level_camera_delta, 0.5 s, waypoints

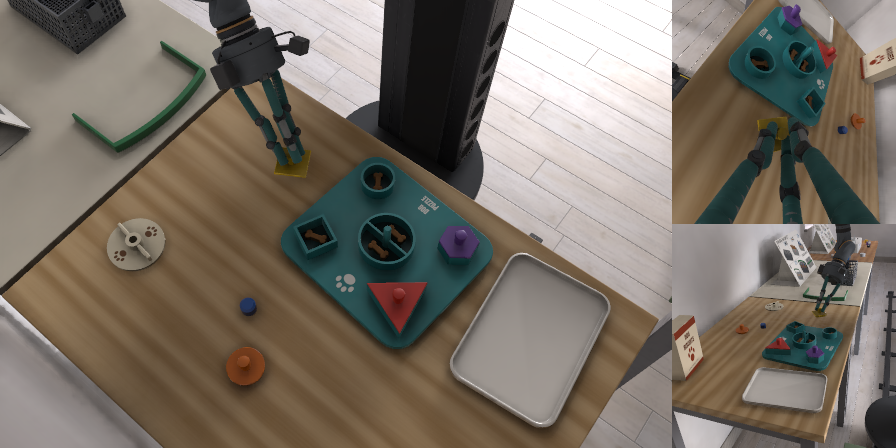R -94 920 625, 36 73 -58, 38 -68 -62, 21. Camera 996, -2 88 47, 100 2 0

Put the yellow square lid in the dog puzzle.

R506494492500458501479
